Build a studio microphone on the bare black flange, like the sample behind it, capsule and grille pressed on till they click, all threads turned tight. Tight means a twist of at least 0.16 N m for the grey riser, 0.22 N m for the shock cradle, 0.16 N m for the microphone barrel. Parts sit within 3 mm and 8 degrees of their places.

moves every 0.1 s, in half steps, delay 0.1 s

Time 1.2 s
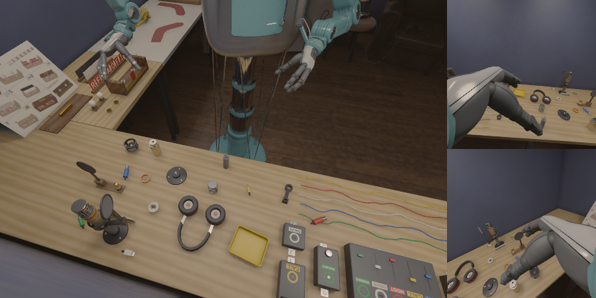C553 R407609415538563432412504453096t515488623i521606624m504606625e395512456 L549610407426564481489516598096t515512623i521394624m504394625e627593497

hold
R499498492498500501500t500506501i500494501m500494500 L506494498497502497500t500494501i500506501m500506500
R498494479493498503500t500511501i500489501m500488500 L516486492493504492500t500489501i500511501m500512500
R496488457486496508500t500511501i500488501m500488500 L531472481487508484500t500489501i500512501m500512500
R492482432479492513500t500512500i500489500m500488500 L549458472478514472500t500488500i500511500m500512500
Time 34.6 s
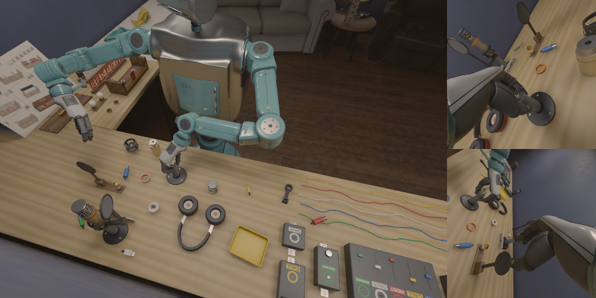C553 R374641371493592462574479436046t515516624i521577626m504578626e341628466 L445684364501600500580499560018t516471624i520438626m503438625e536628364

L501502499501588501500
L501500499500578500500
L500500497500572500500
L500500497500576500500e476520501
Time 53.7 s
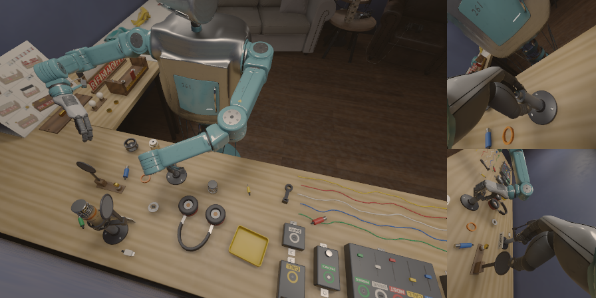C553 R374641371493592462574479436046t515516624i521577626m504578626e341628466 L445685364500600500499500400016t515471624i521436625m504444624e503625368

L503500500500510500500t501472490i499520493m500508497
L503500500500522500500t500469488i499522492
L503500500500542500500
L504500501499552499500t499470488i500523491m501507496
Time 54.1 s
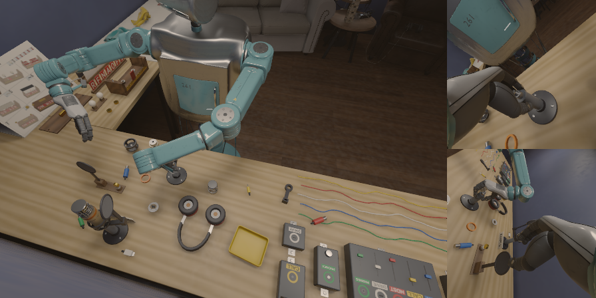C553 R374641370493592462574479436046t515516624i521577626m504578626e341628466 L444685364499600500481500402015t518471624i520435625m503445625e498624370

L504500501499550499500
L506500500500546500500t495471488
L506500500501542499500e474490517
L506500500500536497500t490471488m501503499
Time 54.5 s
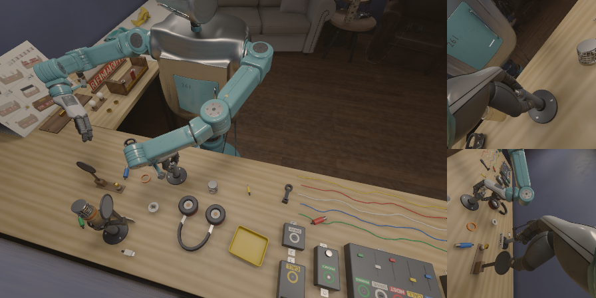C553 R374641371493592462574479436046t515516624i521577626m504578626e341628466 L444685365499600500449500414013t524470624i518435625m504448623e490623374

L507500499499528499500t488471488i502524490
L509500497499516499500
Lt492472488i502525490m500500499
L510500490499502499500t509476490i501523492m500506498
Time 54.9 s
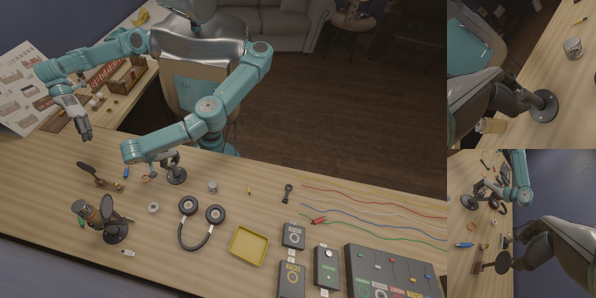C553 R374641371493592462574479436046t515516624i521577626m504578626e341628466 L444685365499600501434500424008t514467623i518436625m505450623e487622376

Lm500509496
Lm500510496
Lt508486495i502516494m501507497
Lt503495498i501505498m501502499
